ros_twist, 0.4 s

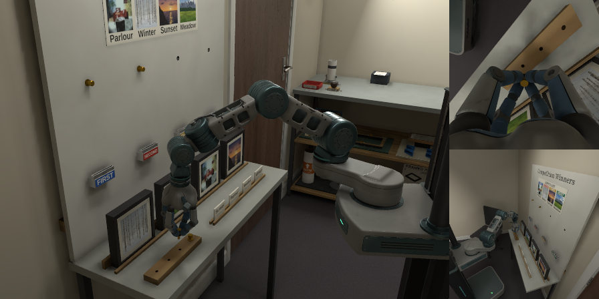R 657 81 96, 5 -2 -100, 91 -41 5, 11, tips 0 -15 158, 16 0 157, 0 15 157, -15 0 158. Camera 447 1151 809, 6 -92 -38, -100 -7 1

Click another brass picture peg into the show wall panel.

twist: {linear: {x: -0.027, y: -0.125, z: 0.179}, angular: {x: -0.23, y: -0.51, z: 0.00}}
gripper: {position: 0.000}
thumb: {thumb_x: 0.000, thumb_y: 0.003, thumb_z: -0.003}
index: {index_x: -0.004, index_y: 0.000, index_z: -0.002}
middle: {middle_x: 0.000, middle_y: -0.005, middle_z: -0.002}
ring: {ring_x: 0.004, ring_y: 0.000, ring_z: -0.004}
